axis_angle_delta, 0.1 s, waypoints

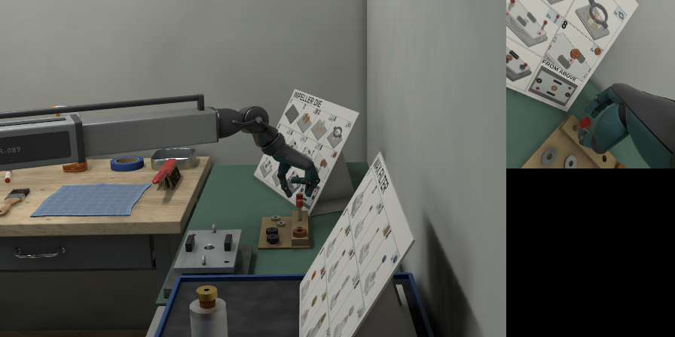R 914 -205 985, 1 0 -100, 89 -45 1, 33, tips 15 24 122, 24 72 123, 6 72 123, -9 31 78, -18 32 71. Base. Camera -135 -1651 1573, 51 81 -28, 84 -54 -4

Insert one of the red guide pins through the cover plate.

position: 0.0 0.0 -0.7; rotation: -0.96 -0.28 0.03 0.5; gripper: 3.3; thumb: 0.0 0.0 0.1; index: 0.0 -0.1 -0.1; middle: 0.1 0.0 0.0; ring: 0.0 -0.1 0.0; little: 0.0 0.1 0.0
base: 0.0 0.0 0.0
